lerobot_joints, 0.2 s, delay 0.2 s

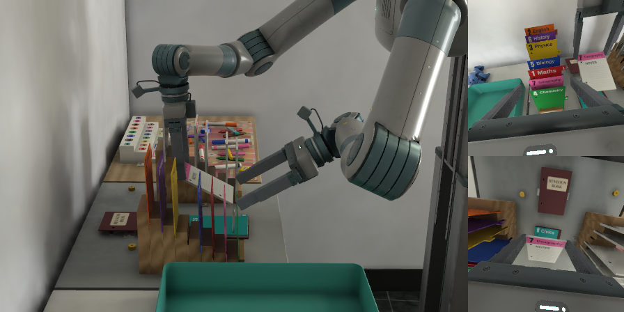R joints 49 7 -60 80 49 -103 60, 583 10 166, -8 0 -100, -3 -100 0, 104. L joints 30 46 -98 133 -36 -90 96, 443 193 182, 86 0 -50, 0 -100 0, 128. Torso joints 899. Base. Camera 480 1567 760, -1 -94 -34, -100 1 1
{"right_j1.pos": 48.9, "right_j2.pos": 7.0, "right_j3.pos": -60.5, "right_j4.pos": 80.4, "right_j5.pos": 49.3, "right_j6.pos": -103.1, "right_j7.pos": 60.2, "right_grip.pos": 81, "left_j1.pos": 29.6, "left_j2.pos": 46.0, "left_j3.pos": -97.8, "left_j4.pos": 133.1, "left_j5.pos": -35.8, "left_j6.pos": -90.4, "left_j7.pos": 96.0, "left_grip.pos": 100, "t1.pos": 898.9, "forward.pos": 0.0, "left.pos": 0.0, "turn_left.pos": 0.0}

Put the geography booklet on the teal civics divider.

{"right_j1.pos": 49.7, "right_j2.pos": -0.1, "right_j3.pos": -58.6, "right_j4.pos": 54.0, "right_j5.pos": 58.3, "right_j6.pos": -103.7, "right_j7.pos": 47.3, "right_grip.pos": 75, "left_j1.pos": 29.6, "left_j2.pos": 46.0, "left_j3.pos": -97.8, "left_j4.pos": 133.1, "left_j5.pos": -35.8, "left_j6.pos": -90.4, "left_j7.pos": 96.0, "left_grip.pos": 100, "t1.pos": 898.9, "forward.pos": 0.1, "left.pos": 0.0, "turn_left.pos": 0.0}
